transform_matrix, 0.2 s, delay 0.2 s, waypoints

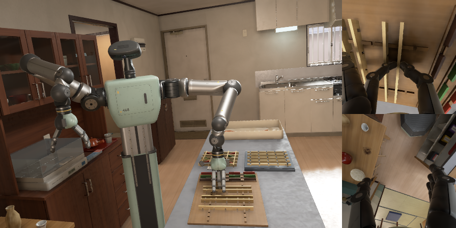R 445 -327 357, 0 0 -100, 0 100 0, 126, tips 0 -75 145, 23 74 147, 0 74 147, -23 74 147. L 455 340 32, 10 -5 -99, -90 42 -11, 4, tips 0 10 145, 23 -102 130, 0 -11 147, -23 -103 129. Base. Camera 1659 -128 687, -96 20 -20, 23 97 -11
right matrix: -1.000 0.000 -0.002 0.445 0.000 1.000 0.001 -0.327 0.002 0.001 -1.000 0.357; gripper: 0.126; thumb: 0.000 -0.075 0.145; index: 0.023 0.074 0.147; middle: 0.000 0.074 0.147; ring: -0.023 0.074 0.147
left matrix: -0.425 -0.899 0.103 0.455 -0.905 0.423 -0.048 0.340 0.000 -0.113 -0.994 0.032; gripper: 0.004; thumb: 0.000 0.010 0.145; index: 0.023 -0.102 0.130; middle: 0.000 -0.011 0.147; ring: -0.023 -0.103 0.129
base: 0.000 0.000 0.000

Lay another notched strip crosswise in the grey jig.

right matrix: -1.000 -0.001 -0.001 0.445 -0.001 1.000 0.002 -0.327 0.001 0.002 -1.000 0.356
left matrix: -0.427 -0.898 0.107 0.455 -0.904 0.424 -0.050 0.341 0.000 -0.118 -0.993 0.036; gripper: 0.000; thumb: 0.000 -0.009 0.134; index: 0.023 -0.095 0.136; middle: 0.000 0.018 0.130; ring: -0.023 -0.096 0.135
base: 0.000 0.000 -0.001
